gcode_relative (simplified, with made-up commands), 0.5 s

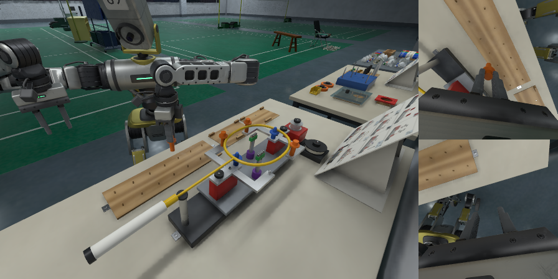R 329 -269 247, 0 0 -100, 43 -90 0, 42. L 388 60 194, 1 -1 -100, -95 32 -2, 17. Base. Camera 924 45 559, -78 22 -58, 26 97 1

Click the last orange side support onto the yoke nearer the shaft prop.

T2 G91 G1 X54.0 Y80.5 Z40.8 A-0.1 B0.4 C14.5 S0.2
